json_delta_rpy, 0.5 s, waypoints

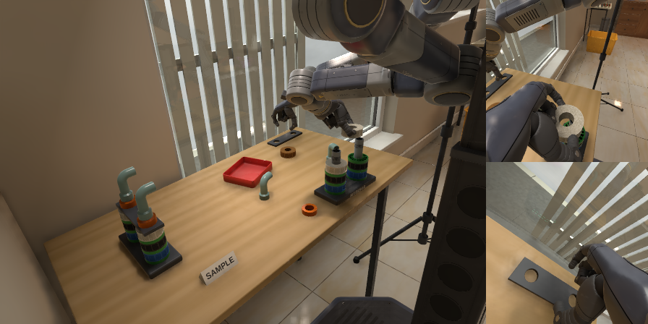R 619 -240 51, -1 0 -100, 100 1 -1, 39, tips 15 10 115, 15 84 116, 6 44 75, -10 40 66, -21 39 59. L 232 -111 177, -48 -35 -80, -59 81 0, 32, tips 16 -16 111, 15 -79 114, 6 -45 62, -10 -43 56, -22 -42 51. Base. Camera -208 634 534, 70 -54 -46, -65 -76 -9

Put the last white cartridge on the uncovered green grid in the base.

{"right": {"position": {"x": 0.0, "y": -0.4, "z": 0.3}, "rotation": {"roll": -0.2, "pitch": -0.2, "yaw": -0.1}, "thumb": {"thumb_x": -0.1, "thumb_y": -0.2, "thumb_z": 0.0}, "index": {"index_x": -0.2, "index_y": -0.1, "index_z": 0.3}, "middle": {"middle_x": 0.0, "middle_y": 0.0, "middle_z": 0.1}, "ring": {"ring_x": -0.1, "ring_y": 0.3, "ring_z": -0.5}, "little": {"little_x": 0.3, "little_y": 0.0, "little_z": -0.1}}, "left": {"position": {"x": -10.2, "y": -23.3, "z": -11.9}, "rotation": {"roll": -0.2, "pitch": 0.2, "yaw": -6.1}, "grip": 0.17, "thumb": {"thumb_x": 0.4, "thumb_y": -8.8, "thumb_z": -1.0}, "index": {"index_x": 1.4, "index_y": 9.9, "index_z": -2.2}, "middle": {"middle_x": 0.0, "middle_y": 0.0, "middle_z": -0.1}, "ring": {"ring_x": -0.1, "ring_y": -0.3, "ring_z": -0.3}, "little": {"little_x": 0.7, "little_y": 0.8, "little_z": 0.7}}, "base": {"forward": 0.0, "left": -0.1, "turn_left": 0.0}}
